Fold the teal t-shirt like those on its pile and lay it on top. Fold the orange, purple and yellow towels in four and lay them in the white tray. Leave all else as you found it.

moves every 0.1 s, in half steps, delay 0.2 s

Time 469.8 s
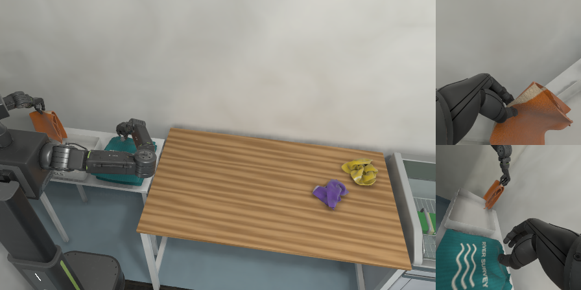C545 R387831589485598514429479567022t513522604i518557605m503557605r490557602l476559592e436782498 L267834640501600509488509401003t511476605i518461604m507459605r489459603l477460592e209787562

L510550513506500500500
L510550513507500499500
L508544516507500499500
L506536522
L507530525504500500500
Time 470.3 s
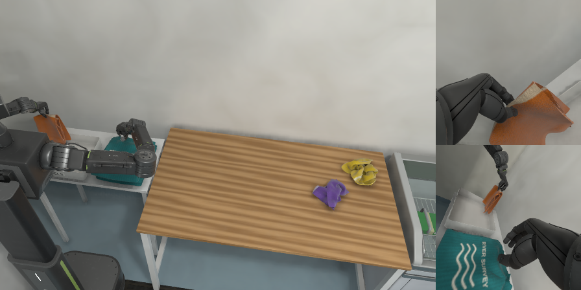C545 R387831589485598514429479567022t513522604i518557605m503557605r490557602l476559592e436782498 L268844644502599513488513402003t511475605i518461604m507458605r489459603l477460592e212792563

L506526526504500500500
L506526526504500500500
L504526526504498500500
L504528517
L503530508
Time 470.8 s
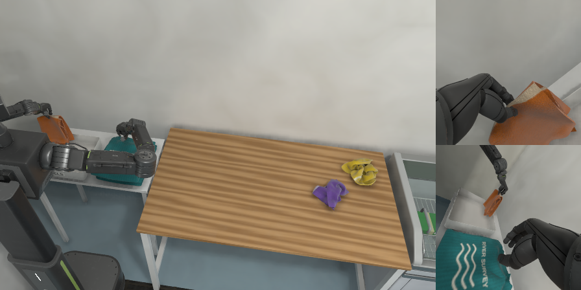C545 R387831589485598514429479567022t513522604i518557605m503557605r490557602l476559592e436782498 L269850649502599516488516402003t511475605i518461604m507458605r489459603l477460592e217795564

L502532501502500501500
L502530496
L500524485503500499500
L501516472504500500500
L498510464504500500500e470500479
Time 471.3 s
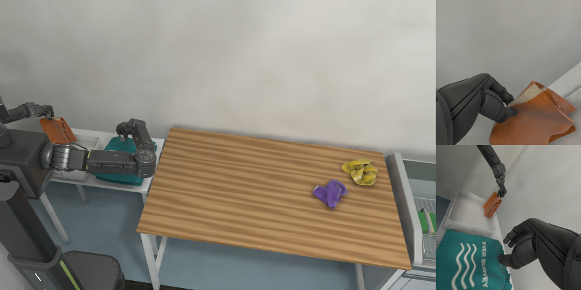C545 R387831589485598514429479567022t513522604i518557605m503557605r490557602l476559592e436782498 L269856651502599517488517402003t511475605i518461604m507458605r489459603l477460592e220798565

L497508460504500500500
L497508460504500500500
L497508460504500500500
L498510462
L498510462503500499500
